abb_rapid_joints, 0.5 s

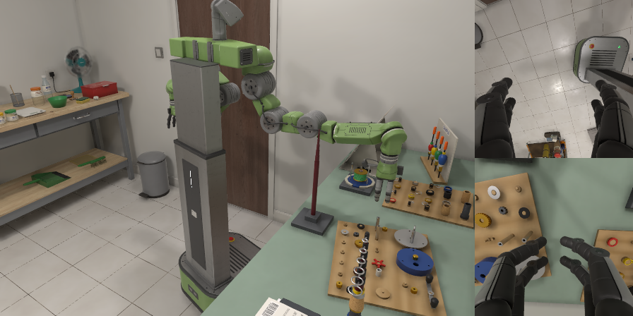R joints 77 32 51 18 44 -124 -57, 213 -752 124, 1 -1 -100, 92 40 1, 20, tips 19 -18 147, 18 18 147, -18 18 147, -18 -18 147. L joints 99 -57 93 79 115 153 106, 36 471 124, 0 0 -100, 0 -100 0, 126, tips 18 74 147, 18 -74 147, -18 -74 147, -18 74 147. Torso joints 701. Base. Camera -929 -1304 820, 57 71 -41, 77 -63 -3
T_ROB_R: MoveAbsJ [76.8,31.8,50.7,17.7,43.8,-123.9,-57.3], vmax, fine, tool0;
T_ROB_R: g_MoveTo 20.2;
T_ROB_R: Set_thumb [18.8,-18.3,146.9];
T_ROB_R: Set_index [18.4,17.9,146.8];
T_ROB_R: Set_middle [-18.4,17.6,147.0];
T_ROB_R: Set_ring [-18.4,-17.9,146.8];
T_ROB_L: MoveAbsJ [99.0,-57.0,92.7,78.9,115.4,153.2,106.4], vmax, fine, tool0;
T_ROB_L: g_MoveTo 126.1;
T_ROB_L: Set_thumb [18.4,74.0,146.6];
T_ROB_L: Set_index [18.4,-74.1,146.5];
T_ROB_L: Set_middle [-18.4,-74.1,146.5];
T_ROB_L: Set_ring [-18.4,74.1,146.5];
Set_torso [701.2];
Set_base [0.0,0.0,0.0];

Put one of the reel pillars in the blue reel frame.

T_ROB_R: MoveAbsJ [82.0,46.8,31.6,14.2,37.0,-112.6,-55.4], vmax, fine, tool0;
T_ROB_R: Set_index [18.4,18.0,146.8];
T_ROB_R: Set_middle [-18.4,17.7,147.0];
T_ROB_R: Set_ring [-18.4,-18.0,146.8];
T_ROB_L: MoveAbsJ [99.0,-56.6,92.5,78.7,115.5,153.1,106.6], vmax, fine, tool0;
Set_base [-0.1,0.0,0.0];
